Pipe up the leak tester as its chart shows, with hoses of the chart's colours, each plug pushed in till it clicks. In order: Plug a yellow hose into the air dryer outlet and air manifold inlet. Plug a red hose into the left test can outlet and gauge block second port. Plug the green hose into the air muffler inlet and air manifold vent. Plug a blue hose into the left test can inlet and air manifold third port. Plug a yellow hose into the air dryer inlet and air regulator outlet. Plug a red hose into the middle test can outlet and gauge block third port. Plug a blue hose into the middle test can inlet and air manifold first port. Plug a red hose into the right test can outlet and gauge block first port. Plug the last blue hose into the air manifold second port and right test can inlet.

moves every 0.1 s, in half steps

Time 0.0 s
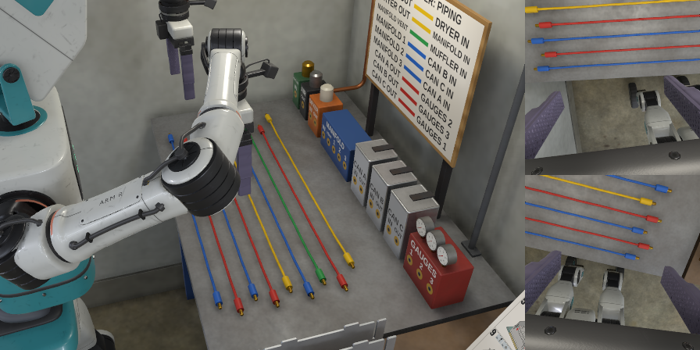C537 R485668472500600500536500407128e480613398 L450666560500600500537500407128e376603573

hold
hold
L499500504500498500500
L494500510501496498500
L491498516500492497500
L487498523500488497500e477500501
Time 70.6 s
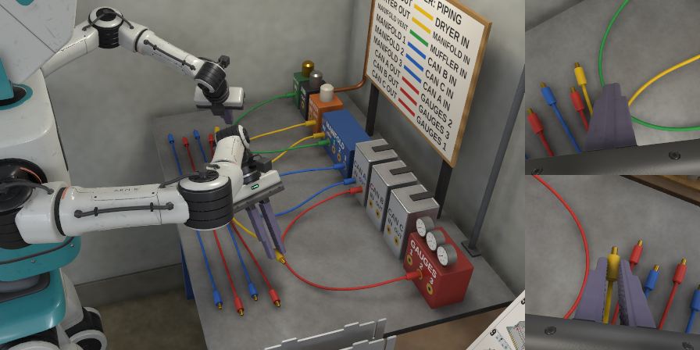C537 R508721467536581454417506445015e477646425 L476719603512582556599496485000e400642591

hold
hold
L498502504500500500529
L488506517502494501500
L476512535503488503500
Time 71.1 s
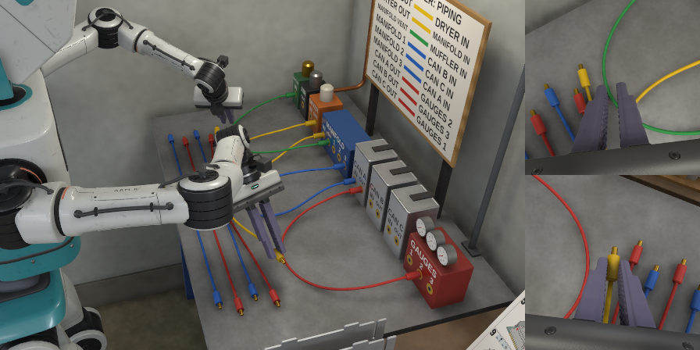C537 R508721467536581454417506445015e477646425 L474719605510582557599496488023e400642591

L462524556505480504500
L454534565505478504500
L460532557505480504500
L471524540503486503500e497510503
L487512520
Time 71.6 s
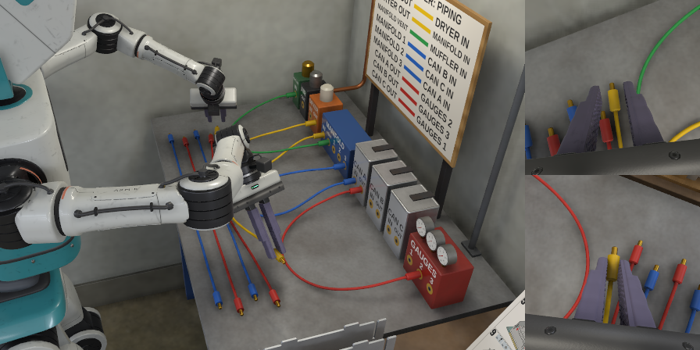C537 R508721467536581454417506445015e477646425 L464727619498580560600500504029e397646593

L496502505500498500500
L498500499
hold
L503504499500500500494
L507518499
L512532499
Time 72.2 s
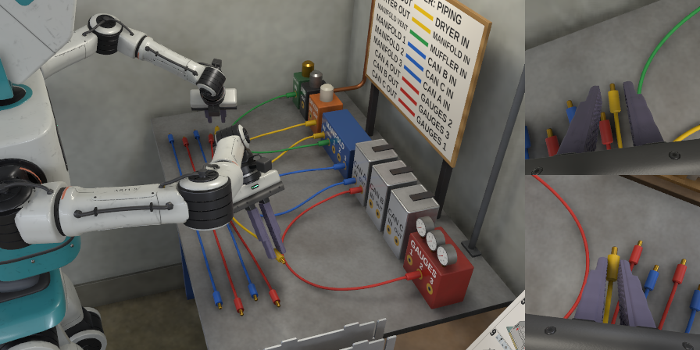C537 R508721467536581454417506445015e477646425 L465729619497580560600500505028e398647593

L509536500
L503530499500498500500
L494520499
L494512499
L500508500
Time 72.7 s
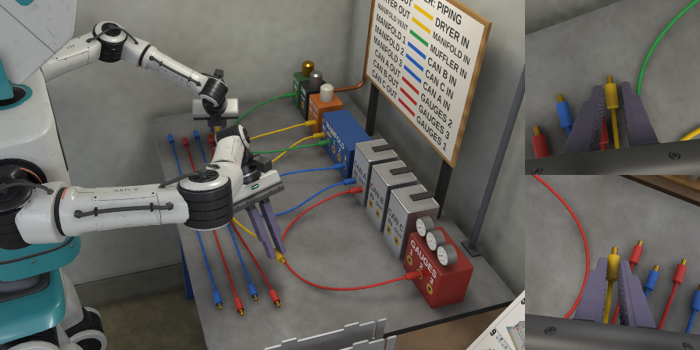C537 R508721467536581454417506445015e477646425 L465736619496580560600500506023e400652592

L506508501
L508510501
L504512500
L501508498
hold
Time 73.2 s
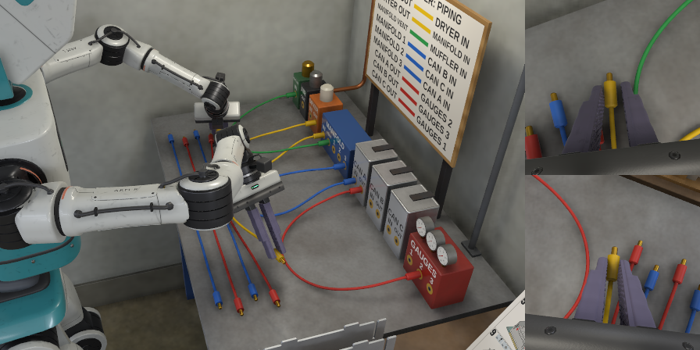C537 R508721467536581454417506445015e477646425 L466738619496580560600500506023e401653591

hold
L499500502500500500477
hold
L500500500
hold
hold
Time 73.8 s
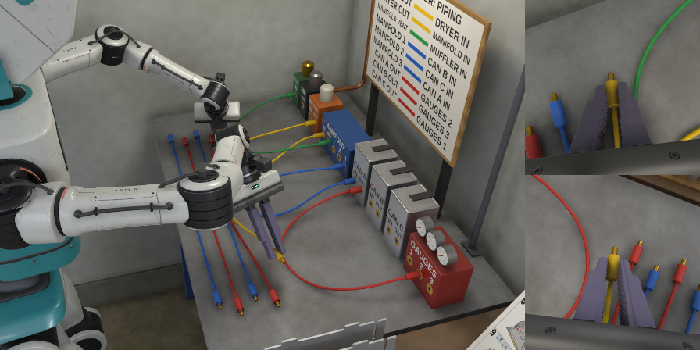C537 R508721467536581454417506445015e477646425 L466738619496580560600500506015e401653591

hold
L501496498
R497496501500498500500 L502478495e500480500
R495492502503496499500 L505456489500502500500
R490490502505494498500 L514436473498510499500
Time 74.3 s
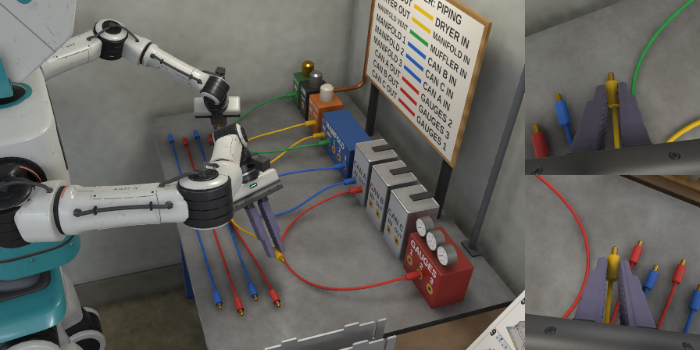C537 R508720467537582456418507443015e477645425 L467731617498580560600500504015e401650591

R488486503505492498500 L522430460499518497500
R485482504505490498500 L532444453497526497500
R482480505506490496500 L535464450495532496500
R482478505508488497500 L537472446493534495500e492474503
R482476505508488497500 L537474446493534495500
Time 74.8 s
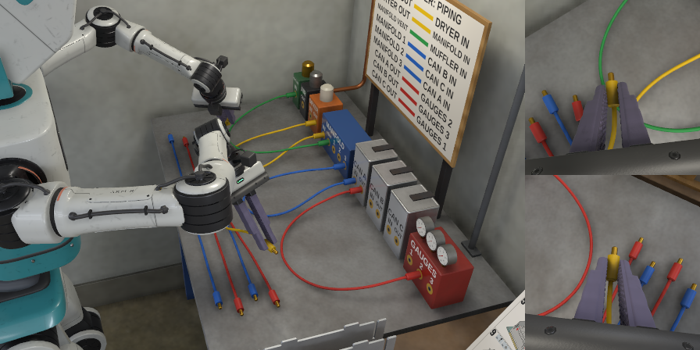C537 R503714469544583466425513435015e477642419 L476719603518582555597495476015e398642593

R482476505508488497500 L537472446495534496500
R482478507506488496500 L539472447493534495500
R481478505506488496500 L537472446493534495500
R482478505506488496500 L537472446494536493500
R485482504506490496500 L537472446494536493500
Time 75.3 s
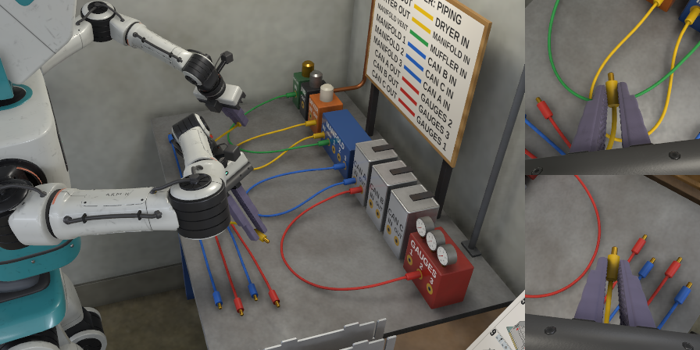C537 R498708470551583477434521428015e476639413 L486711588538583541583489445015e396638594

R488484503505492498500 L534474447495532496500e498488499
R490488502504494500500 L528478456495526496500e502486496
R493492501503496499500 L519484467497520497500
L510492483499512497500
R499498502500498500500
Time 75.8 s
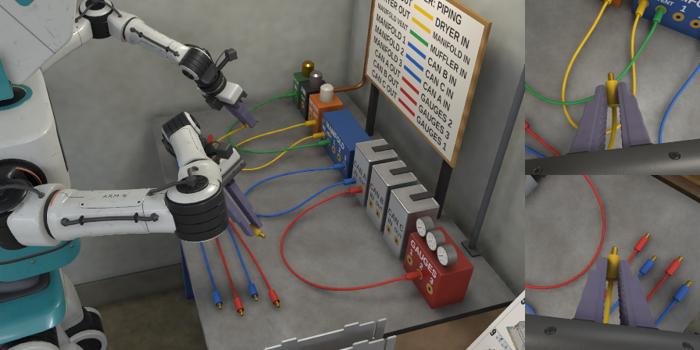C537 R496706471553583482437524426015e476638410 L492706579547582531571485431015e395636594

hold
hold
B501500501
B508500505
B520500513
B534501523
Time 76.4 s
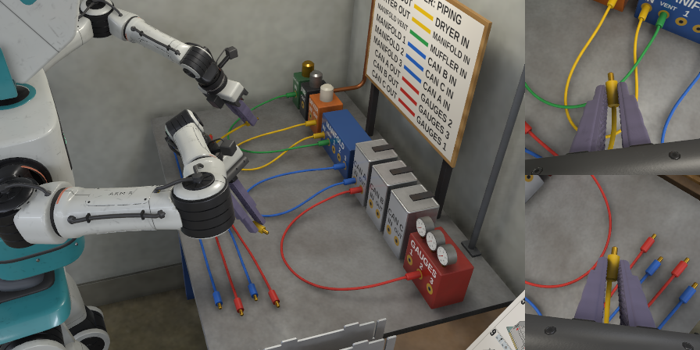C537 R499705474554583483439524424015e481638414 L493706583547582532572485432015e397636596

L503504503 B546501531
B554502536
R501502503 B558502539
L499500502 B558502539
R499500502 B554502537
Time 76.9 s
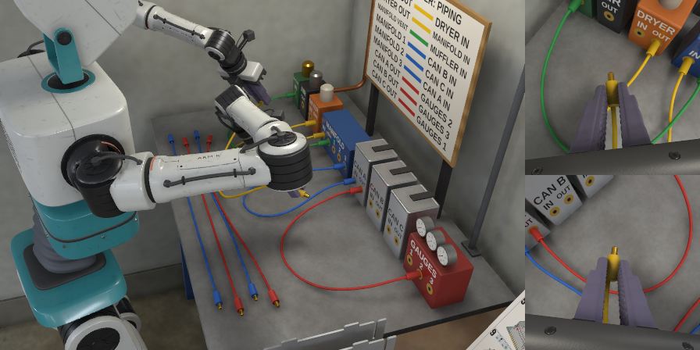C537 R524706507555583490450524417015e513638444 L503707613542582538581485443015e405636613

B547502532
R498498499501500498500 B536501525
L500498497 B523500517
R496498495 B510500507
hold
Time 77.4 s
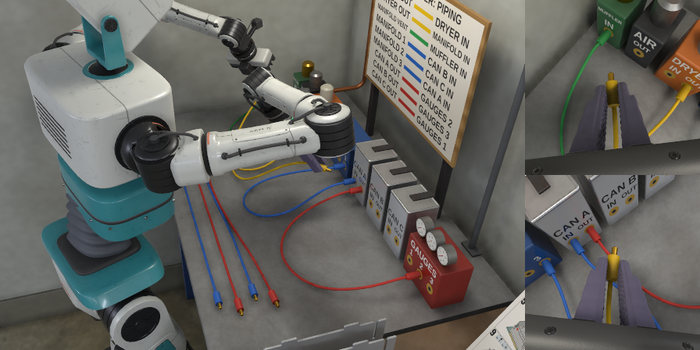C537 R536706528556583495457524413015e531638465 L506707632539583541585485450015e409636623

hold
hold
R502500501
hold
hold
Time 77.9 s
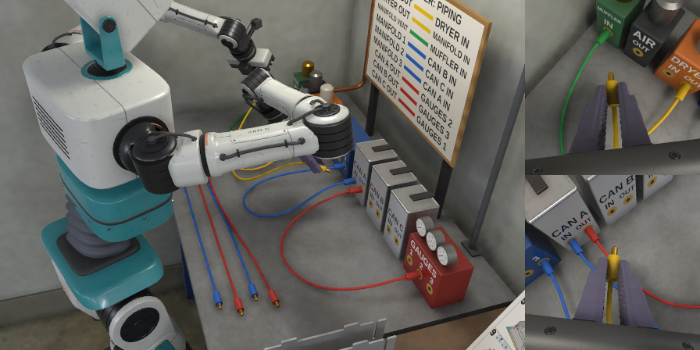C537 R536706527556583495457524413015e530638464 L506707632539582541585485450015e409636623

R498504526503494500500 L502502504498506499500
R494508554504488498500 L508506509497512498500
R491512581505482496500 L512512514496518495500
R491514601508476496500 L515516517496526495500
R489514610510474497500 L515516519494528495500
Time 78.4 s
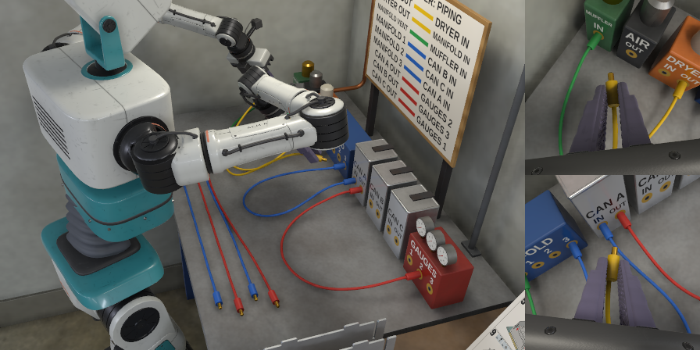C537 R534708544558581505469528409015e529639474 L508709634546582533577482439015e405639625

R489516610511474499500 L517516518494528495500
R489516610512474497500 L517514518495528494500
R488514611511472496500 L515514519495528494500
R488514611510472497500 L514516518495530494500
R486514610510474497500 L515516517495530494500
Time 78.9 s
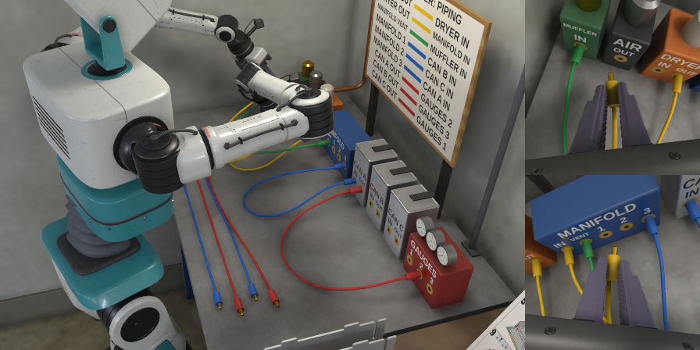C537 R531712574556579526493536407015e524644490 L513713639557581514556474422015e400646627

R486514610511474496500 L515514519495528494500
R486514610511474496500 L515514519495528494500
R487514609511472496500 L515516517495528494500
R487516609510472497500 L516522512496528495500
R490524606510476497500 L522534501498520496500
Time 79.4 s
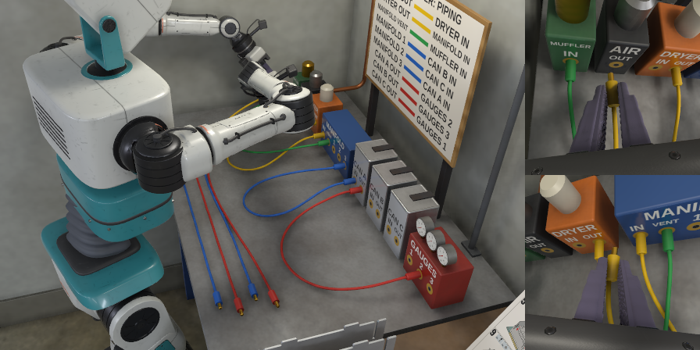C537 R528717605550574545516543411015e515650504 L517718644563578493532467411015e404656626

R493532598510480497500 L527548488500512497500e532528484
R498542574507488498500 L526548482e531524486
R505546549 L525538484e528520486
R515536529 L522520494e527508488
R523522520 L523506503
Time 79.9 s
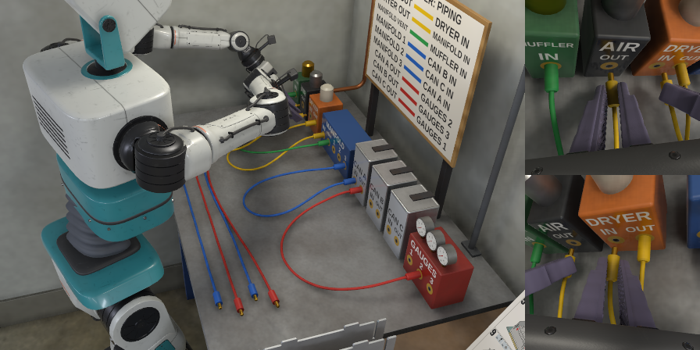C537 R528727623546571553525547415015e503660515 L524729641563577490527466410015e413662621

R526510512 L524500505
R524502508 L519502505
R515500504
L509500502
R510500503
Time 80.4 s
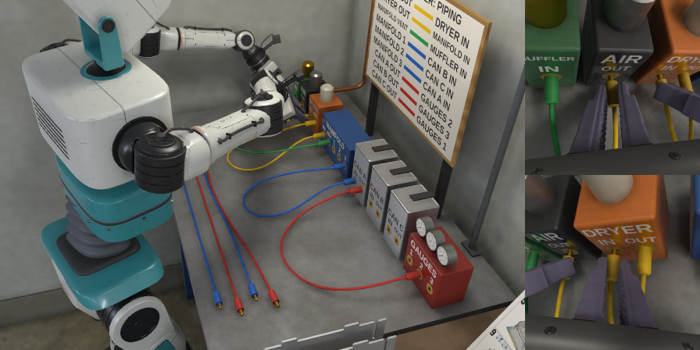C537 R532729625546572553525547415015e501662516 L527729642563577490527466410015e418662619

hold
R510500503
R518500506 L515500504
R525500507 L522500507
R528500509 L527500508
R533500510 L531500509501498496500
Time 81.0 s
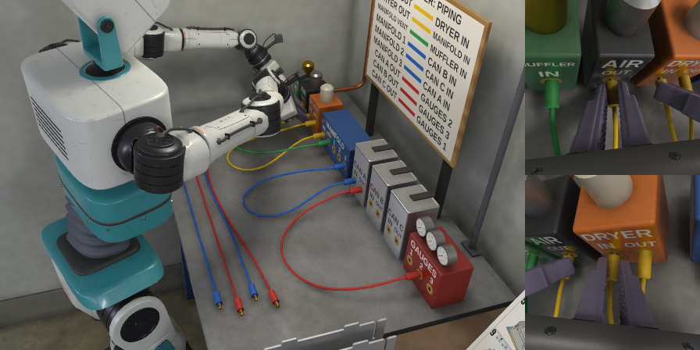C537 R533729625545572552524547415015e500662517 L528729642562578489527466410015e422663616

R533500510
R522500507502500497500
R510500503 L508500503
R500500500 L497500500
R498500499 L496500499
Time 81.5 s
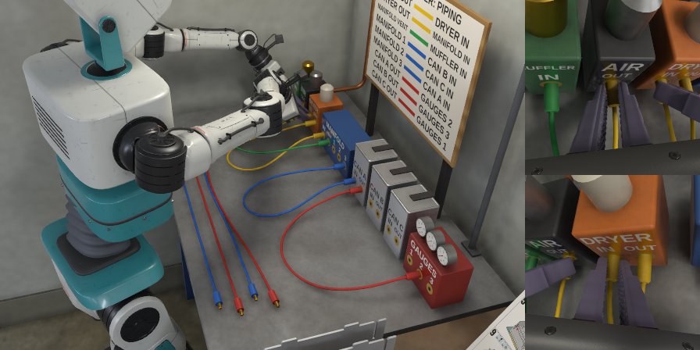C537 R534729625546571553525547415015e501662516 L529729642563577490527466410015e420663618

hold
hold
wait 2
R498498499
R497498498 L496498499
hold
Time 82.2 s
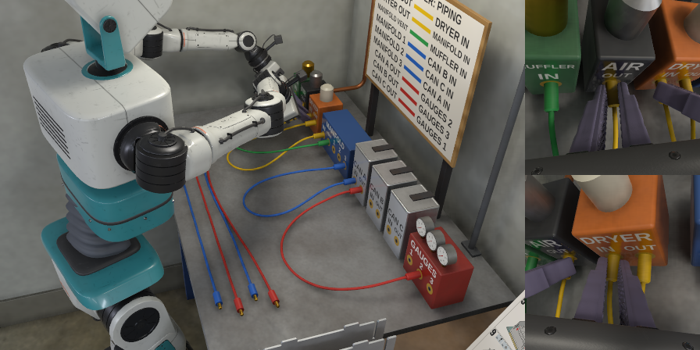C537 R534729625546571553525547415015e501662516 L529729642564576490527466410015e419663618

hold
R497498498500500500510 L496498499499502502510
R497498498500500500508 L496498499499502502508
hold
hold
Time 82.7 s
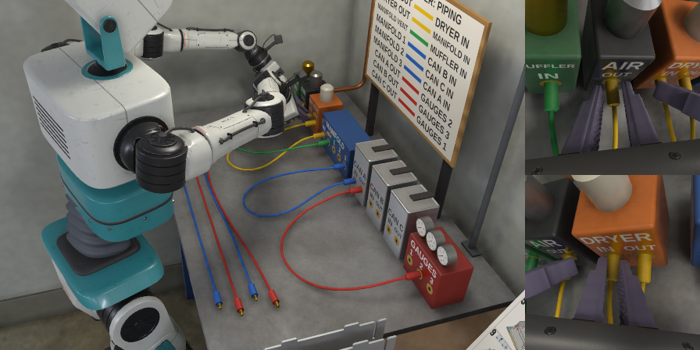C537 R534729625546571554525547416015e501662516 L529729642563577489526465410025e419663618

hold
hold
R494490495 L494490501
R483472487 L482472501
R480460464497506500500 L466458502502494501500
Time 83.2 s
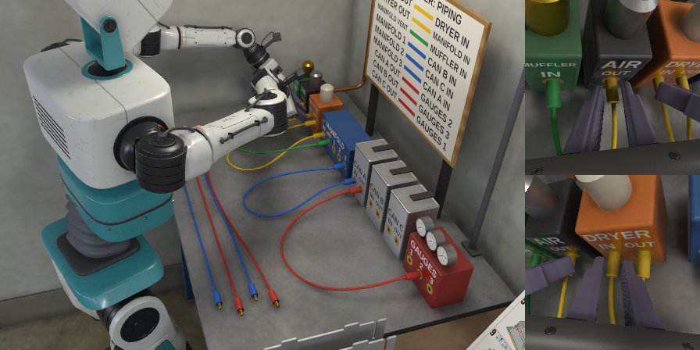C537 R532726624546571553525547416023e504659514 L527726642563577489526466410023e416662620

R485460433495514504500 L455458503502484504500
R498472410492522507500 L456470504502474507500e448448525
R513490397490530507500 L462490504503470510500
R523502391487534507507 L468502503503468510507
R524506390487536507500 L471506505503466510500
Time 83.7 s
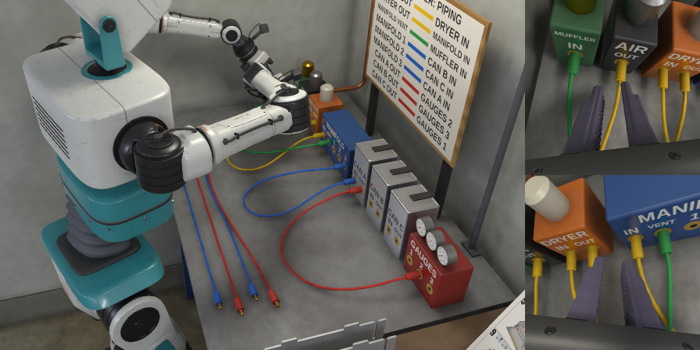C537 R532720599552577537504542409023e515651503 L516720643559581506549471418023e404650626

R521504390488536509500 L471504505503466510500
R521504387487534507500 L470504503503466510500
R521504387486534509500 L469504504503466510500
R522506389486536509500 L469504504503466510500e506474495
R522506389487536507500 L468506503503464510500
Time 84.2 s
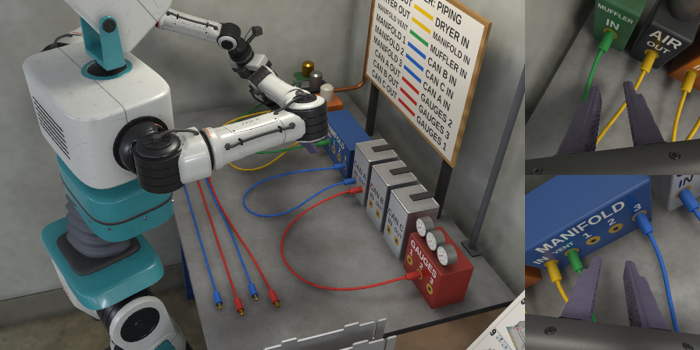C537 R538721569554583511471531409030e523649491 L507721645546585526575479437030e404643625

R519506389487536507500 L468506503503464510500
R520506389487536507500 L468506503504466508500
R519506389486536509500 L466506502504466508500
R519508389487536510500 L465504503503466510500
R520508389488534509500 L469504501503466510500
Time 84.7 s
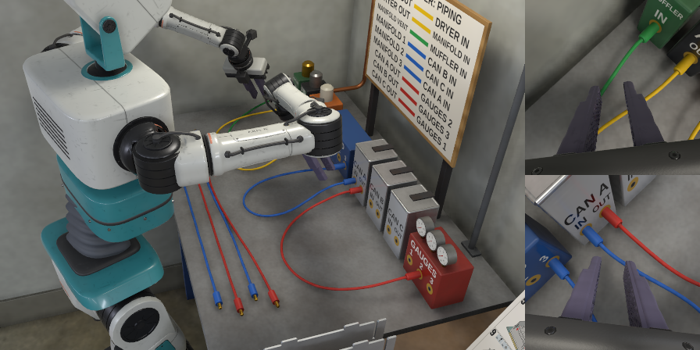C537 R543722539547587485441518421030e529648477 L498722646528587542593487465030e408640624

R518508391487534507500 L467506500504466511500
R518506391487534507500 L464508500504466511500e530496487
R519506393487534507500 L466506502503466510500e528492486
R519506393487534507500 L467504500504466508500
R515506405490532507500 L470506497504470508500
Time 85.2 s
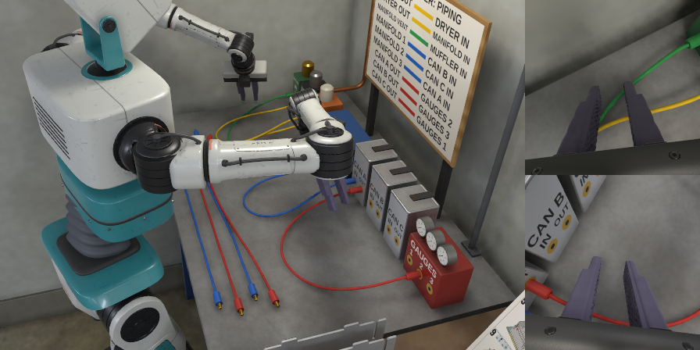C537 R548724508532587462418505443030e532649461 L489724646505586550600496497030e416639620

R512504426491524506500e501482466 L476504499502478507500e512506494
R508502453492516504500e499474484 L484502501501486506500e512502494
R503500482
L500502500
R500500500
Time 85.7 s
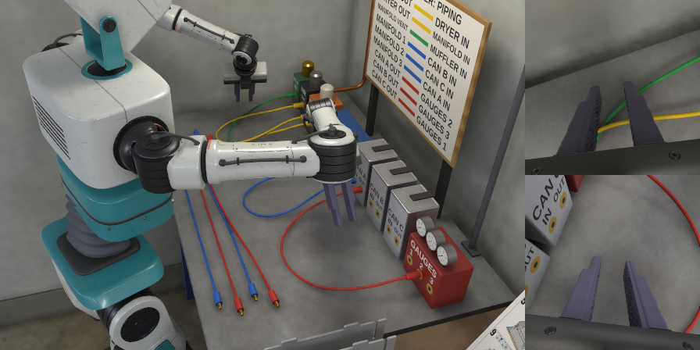C537 R550725497524586454411500454030e532646456 L485725646495586551600500509030e418640619

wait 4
R502500501
hold
hold
hold
B496500499
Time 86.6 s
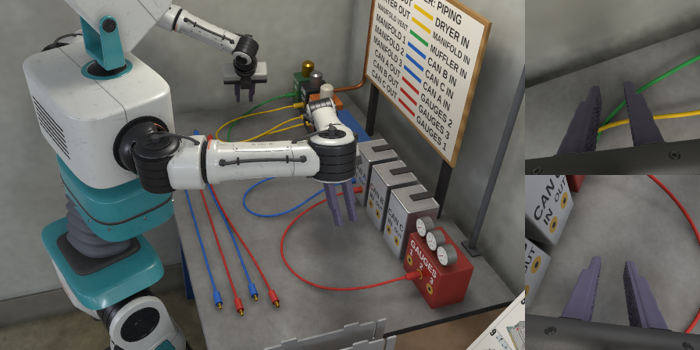C537 R550725497524586454411500454030e532646456 L485725646495586551600500509030e419640619

B486500495
B473500491
B460501487
B449501484
B443501481
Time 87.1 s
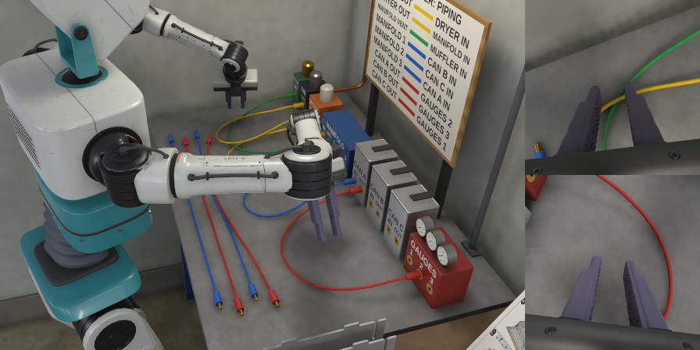C537 R537725482522586453409500458030e516646441 L477725633497586551600500505030e410640609

B441501480
B443501481
B448501483
B456501485
B467500488
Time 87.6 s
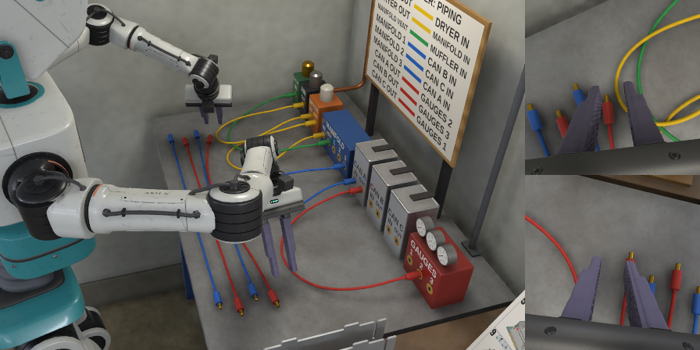C537 R510724456519586452407500464030e488646416 L462724610501586552600500498030e393640591

B480500493
hold
hold
hold
hold
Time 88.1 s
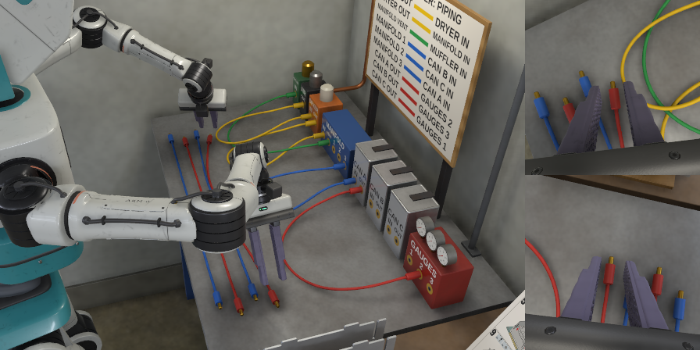C537 R506725452518586452406500465030e483646413 L460725607502586551600500497030e390640588

hold
hold
hold
R500516500 L500516500500500500497
R501536503 L498534499
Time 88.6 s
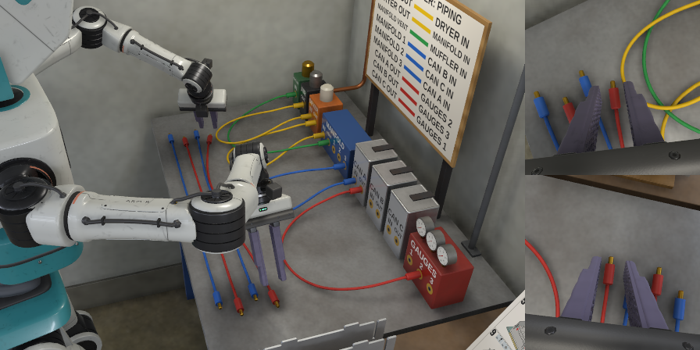C537 R506726451518586452406500465030e483647413 L459726606502586551600500497030e390641588

R501552503 L497552501
R500556504 L499556502
R499544502 L500544500
R500528500 L500528500
L500512500
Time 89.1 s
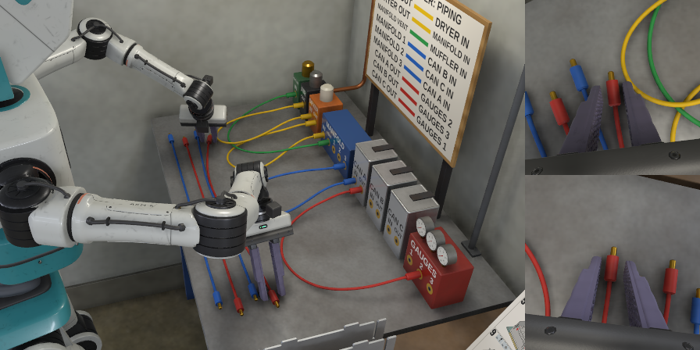C537 R506738452518586451406500465030e483653416 L459738607501586551600500497027e392648587

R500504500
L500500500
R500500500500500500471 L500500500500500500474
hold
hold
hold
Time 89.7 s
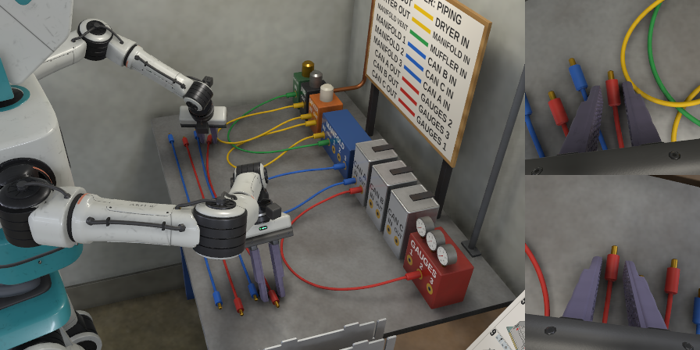C537 R506738452518586451406500465017e483653416 L459738607501586551600500497027e392648587

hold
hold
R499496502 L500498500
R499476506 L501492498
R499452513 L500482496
